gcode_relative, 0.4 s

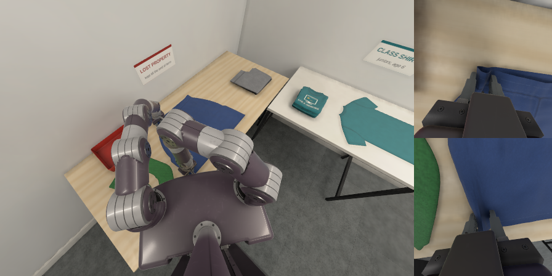R 242 52 774, 0 0 -100, 63 -78 0, 30. L 632 228 778, 20 15 -97, 62 -78 0, 32. Base. Camera 6 -10 1600, 47 -9 -88, -18 -98 0

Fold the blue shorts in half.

T1 G91 G1 X1.3 Y-1.5 Z0.0 A0.0 B0.0 C0.0 S30.5
T2 G91 G1 X2.0 Y-2.5 Z0.0
